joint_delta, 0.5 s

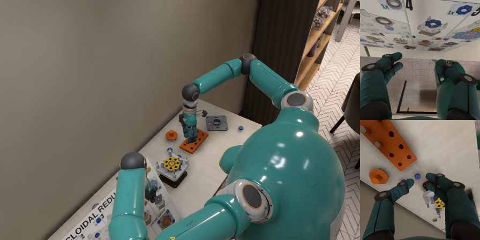R joints 88 55 -74 109 93 -78 -76, 423 -101 124, -3 14 -99, -84 53 10, 24, tips 0 -21 146, 12 20 147, -12 20 147. L joints 130 102 -115 133 -74 79 -40, 313 322 218, -2 0 -100, 0 -100 0, 73, tips 0 46 146, 12 -44 147, -12 -45 147. Torso joints 473. Base. Camera -82 642 1082, 43 -59 -69, -82 -58 -2

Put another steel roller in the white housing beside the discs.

R428674495545481560477501t500500500i500500500m500500500 L501501501500500501500499t500500500i500500500m500500500 B500500500
